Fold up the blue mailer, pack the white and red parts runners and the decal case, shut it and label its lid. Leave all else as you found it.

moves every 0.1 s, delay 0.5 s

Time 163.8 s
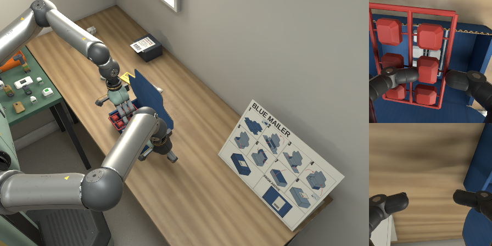C553 R479766415506597522426490566047t500467629i523603629m500532631r477603629e450674332 L435766464508599489439514578027t500525628i523411640m500480631r477422645e369676510

L504530504e507516497
L499536501500500499500
L499535499
L499532500
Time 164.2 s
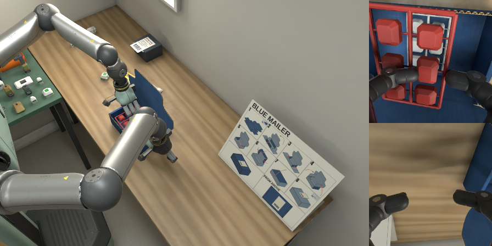C553 R479766415506597522426490566047t500467629i523603629m500532631r477603629e450674332 L442772468508599489440513579027t500525628i523411640m500480631r477422645e372679508

L499523500
L498514500
L499506500
hold
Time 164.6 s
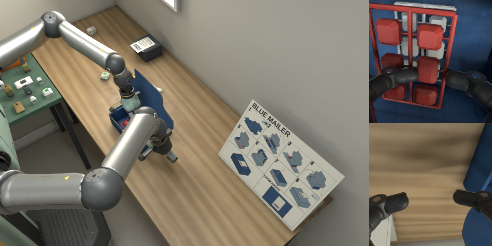C553 R479766415506597522426490566047t500467629i523603629m500532631r477603629e450674332 L444787470508599489441514580027t500525628i523411640m500480631r477422645e375686507

hold
hold
Lt500492496m500512495
Lt500497499m500504499
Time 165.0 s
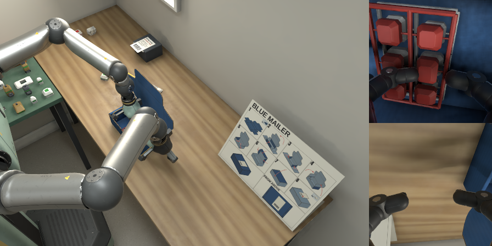C553 R479766415506597522426490566047t500467629i523603629m500532631r477603629e450674332 L444796470508599489441514579027t500525628i523411640m500480631r477422645e377693507

Lt500501500m500500501
Lm500499500
Lt500502500m500499500
L498500500m500498500
Lt500504500m500496500
Lt500506500i500495497m500491500r500492496
Lt500508502i500494496m500487499r500486492
Lt500506501i500489491m500488499r500486492
Lt500503500i500491493m500494499r500487491
Lt500501500i500491493m500499500r500488491
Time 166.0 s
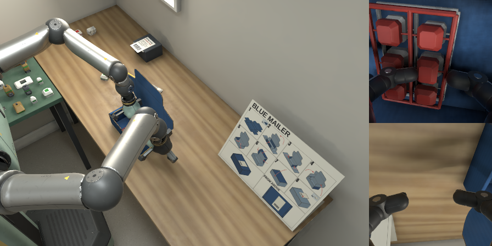C553 R479766415506597522426490566047t500467629i523603629m500532631r477603629e450674332 L444796470508599489441514579030t500527628i523411640m500479631r477422645e377694507

L499496500m500502500r500490492
L499480500
L499462500i500498498m500502500e497477500
L499453500
